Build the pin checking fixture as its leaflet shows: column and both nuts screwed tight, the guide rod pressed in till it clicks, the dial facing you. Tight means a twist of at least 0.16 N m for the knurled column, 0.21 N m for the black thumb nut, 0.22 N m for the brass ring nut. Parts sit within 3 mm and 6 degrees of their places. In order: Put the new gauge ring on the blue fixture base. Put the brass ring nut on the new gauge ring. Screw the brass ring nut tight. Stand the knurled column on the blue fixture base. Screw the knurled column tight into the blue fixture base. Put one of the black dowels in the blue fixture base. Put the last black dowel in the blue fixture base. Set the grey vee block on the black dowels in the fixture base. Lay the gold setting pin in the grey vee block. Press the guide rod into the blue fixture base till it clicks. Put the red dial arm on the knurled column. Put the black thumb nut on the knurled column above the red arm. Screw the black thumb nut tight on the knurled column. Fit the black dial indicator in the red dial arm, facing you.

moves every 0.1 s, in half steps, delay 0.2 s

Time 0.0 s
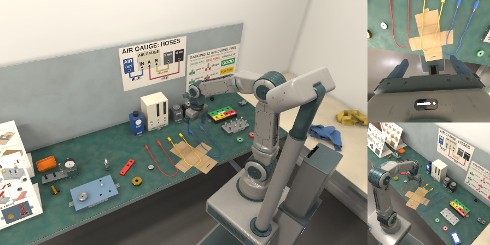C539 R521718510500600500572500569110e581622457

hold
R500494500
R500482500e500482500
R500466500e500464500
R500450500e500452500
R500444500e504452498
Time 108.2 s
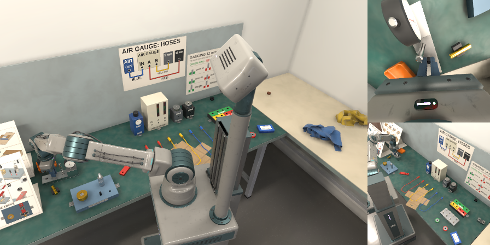C539 R343767470500600500517500401009e409671424

R500434500e511470491
R500440500
R500460500
R500480500
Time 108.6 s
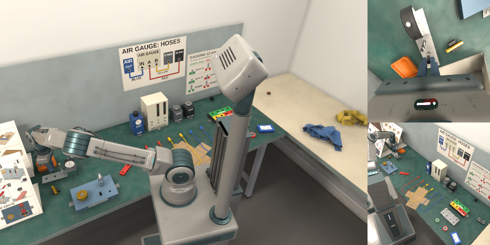C539 R343753470500600500517500401009e411664423

hold
hold
hold
R512472497500498500500
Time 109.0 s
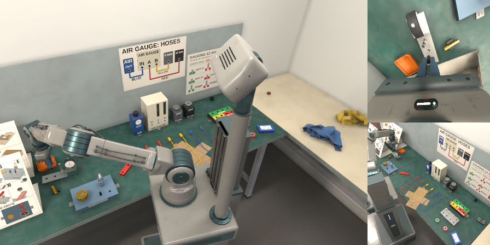C539 R343750470500600500517500401009e412663423

R531446492500496500500
R559430482500492500500
R582438474500490500500
R597452469500488498500
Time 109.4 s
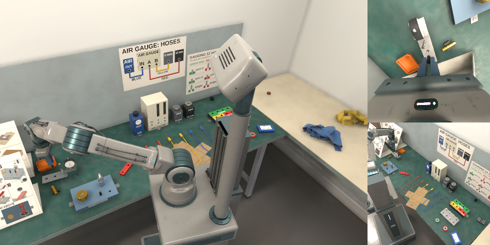C539 R349741469499600500520500402009e416653419

R607464468500488498500
R611478468500488498500
R611486466500488498500
R611496466500486498500
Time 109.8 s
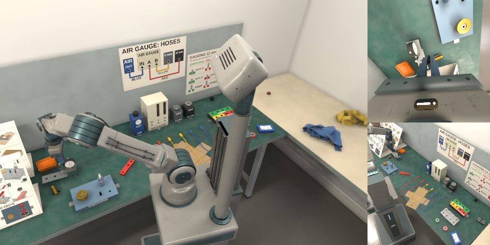C539 R367734463499600500527500404009e426640412

R611504466500486498500
R611514468498486498500e563450485
R611522468498488498500
R606536470500488498500
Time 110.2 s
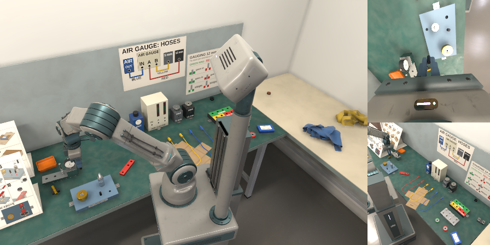C539 R392734456499600500537500407009e443623407

R599544469500488500500
R582554474500490500500
R564556481500492500500
R539548489500494498500
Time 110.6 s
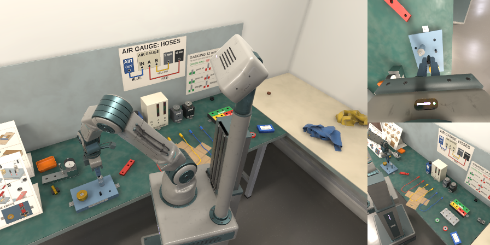C539 R412742450499600500544500410009e451617408

R521536493
R508522497
R502514500
hold
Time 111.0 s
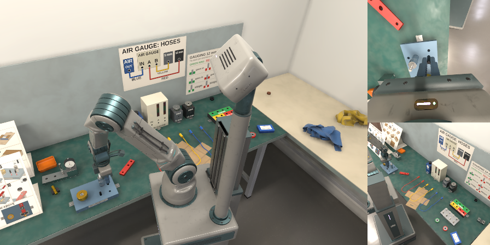C539 R417750448500600500547500412009e449618410

hold
hold
hold
R500522500
R500544500500500502500
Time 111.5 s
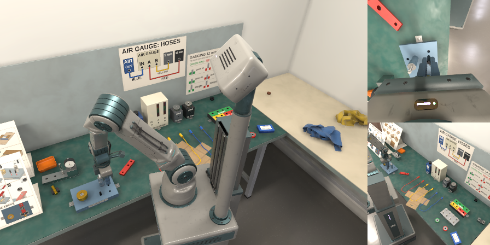C539 R418751448500600500547500412009e447619410

R498552500
R498544500
R500532500
R500524500
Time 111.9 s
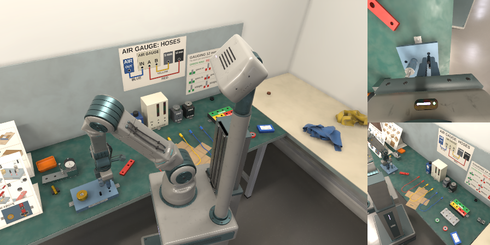C539 R417759448500600500547500412009e440624414

R500524500
R500528500
R498520500
hold
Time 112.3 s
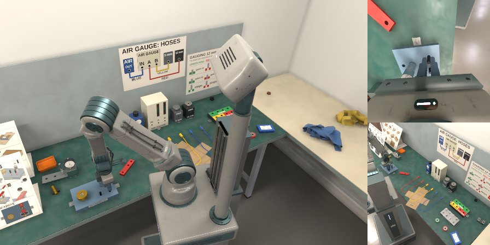C539 R417765448500600500547500412009e436627417

hold
R500500498500500500514
hold
hold
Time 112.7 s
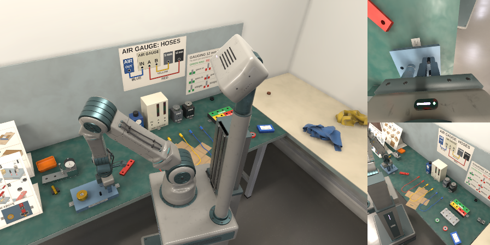C539 R417767448500600500547500412009e435628418

R500500500
R500496502
R500478500
R500456500
R500428500
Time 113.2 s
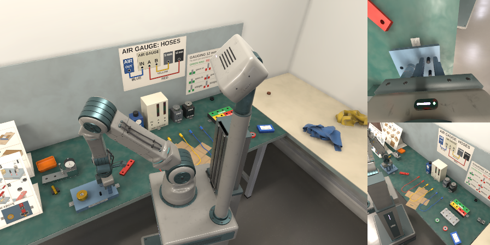C539 R417766448500600500547500412023e437627417

R503416508500498500500
R520434550500488500500
R539466595500478500500
R553490624500472500500
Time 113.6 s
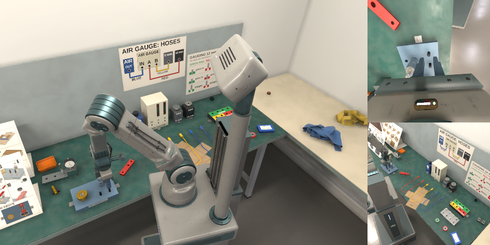C539 R418752449499600500548500412023e448618413

R559500627500472500500
R565504623500472498500
R567504621500472498540
R570504619500472500540
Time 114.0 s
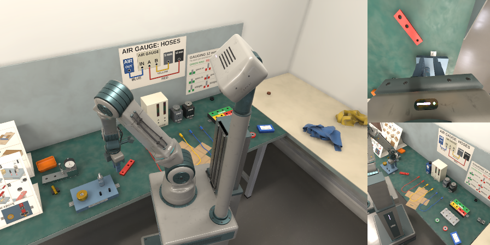C539 R428750473499600500564501423023e448617433

R574506616500472500540
R578506616502472500524
R580506614502470500500
R584506610500472500500
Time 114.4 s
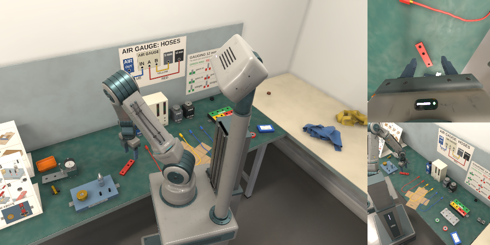C539 R443751498499600499578500437077e450619452

R586506607500472500500
R589506605502472500500
R591504603502472500500
R595504601500472500500
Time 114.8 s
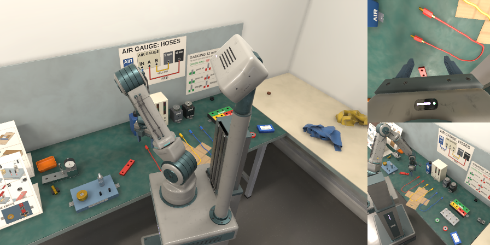C539 R460752520499600499589500454079e457624470

R597504599500472500500
R601506596502472500500
R604504592502472500500
R604504588500472500500
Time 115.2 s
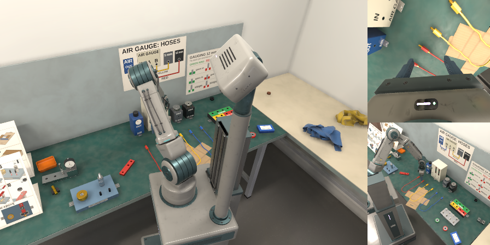C539 R479753541499600499596500472079e468630486

R606504588500472498500
R608506584502472500500
R612504580502472500500
R615504577502472500500
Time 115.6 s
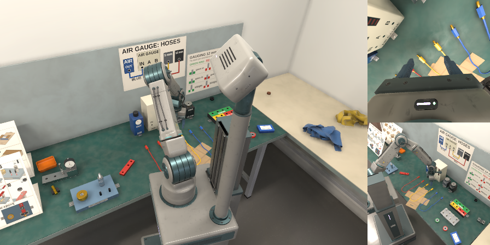C539 R497754557500600499599500490079e477636496

R617504575500472500500
R619504573500472500500
R621504569502472500500
R622504563502472500500
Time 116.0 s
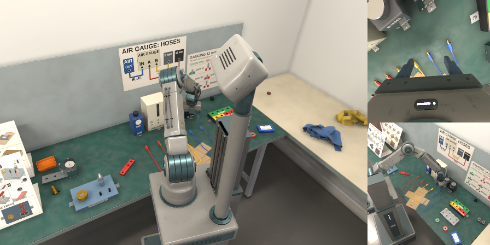C539 R520755573500600499599501510079e493646507

R618504559502474500500
R603504548502478500500
R578504534502482498500
R541500517
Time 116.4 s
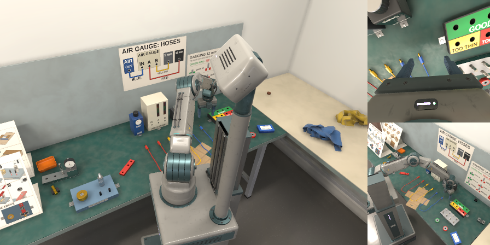C539 R548756588499600499595501531079e516665515

R514500505
R500500500500500500500
hold
hold
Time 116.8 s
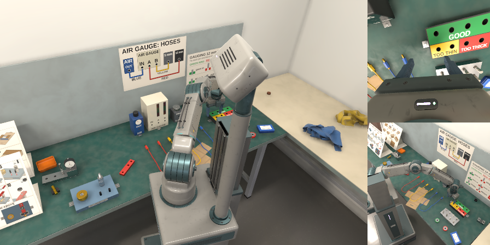C539 R555756591500600500593500537079e520669516

hold
R500498500 B496500502
B488500504
B478500508
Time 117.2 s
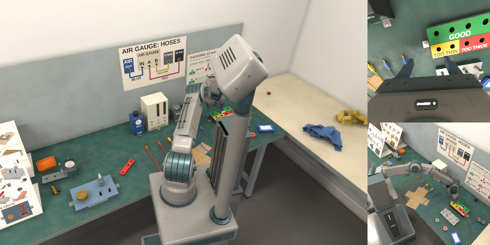C539 R555756591500600500593500537079e520669516

B468500511
B460499515
B452499518
B446499520
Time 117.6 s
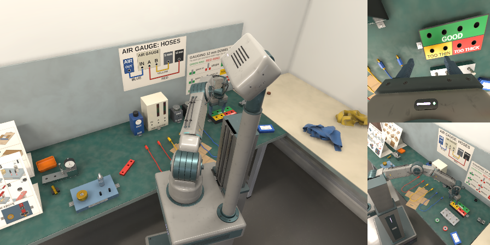C539 R561756595500600500592500539079e526669518

B439499521
R500500500 B434499524
B430498526
B427498527
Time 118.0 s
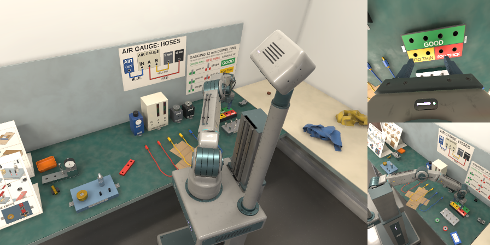C539 R575756605500600500589500545079e547669527

B425498527
B425498526
B426498526
B428498526
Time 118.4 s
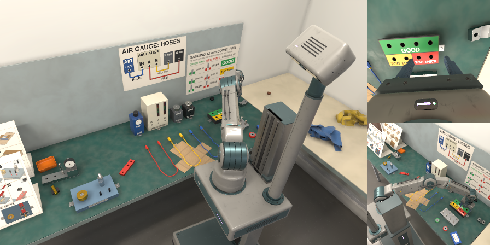C539 R590756617500600500586500552079e568669537

B430498524
B434498523
B440499521
B447499518
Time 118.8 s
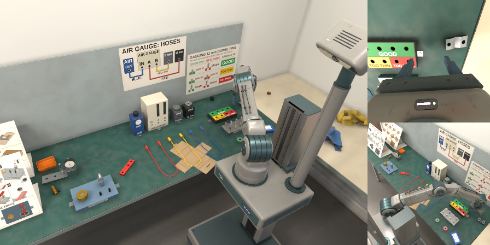C539 R604756631500600500582500558079e587669549

R500500500 B454499516
B462499514
B470499510
B479500506
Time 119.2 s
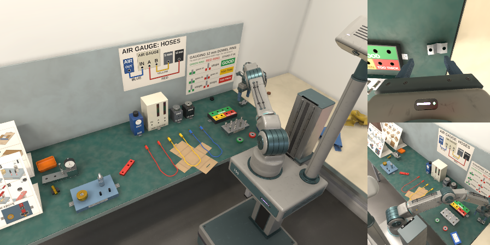C539 R612756639500600500579500562079e598669556

B489500503
hold
hold
hold
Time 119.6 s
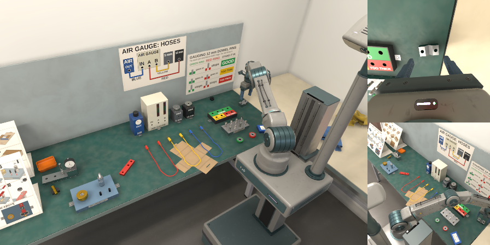C539 R616756643500600500578500563079e604669561

hold
R497522507 B500500500
R495546513500498500500
R497560512
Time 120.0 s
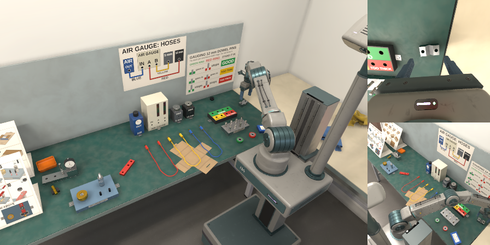C539 R616756643500600500578500563079e604669561

R499556508
R499546502
R497538501
R500522500
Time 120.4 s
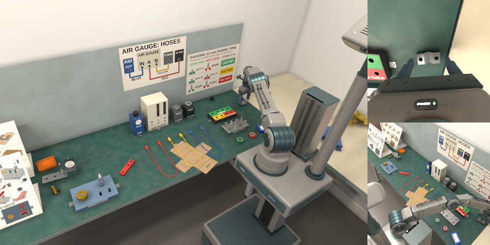C539 R615768645500600499577500563079e605680563

hold
hold
hold
R500500500500500500475
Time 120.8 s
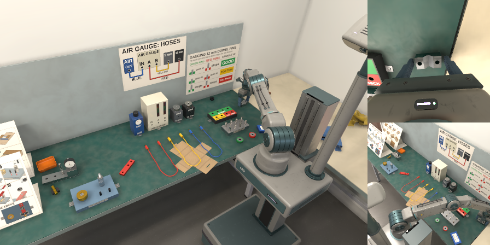C539 R615771645500600500577500563079e606682563

hold
hold
R500500500
R500490500
